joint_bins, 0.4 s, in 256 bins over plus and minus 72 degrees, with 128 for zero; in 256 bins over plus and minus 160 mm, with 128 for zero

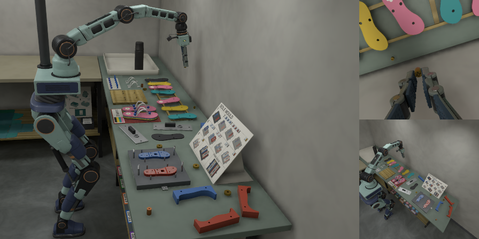R joints -15 58 -3 41 -2 70 18, 741 160 995, 20 -2 -98, 6 100 -1, 12. Torso joints 351. Base. Camera 99 -1838 1559, 28 87 -41, 96 -27 8

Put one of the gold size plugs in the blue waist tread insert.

130 115 124 150 129 120 140 0 128 128 128 128
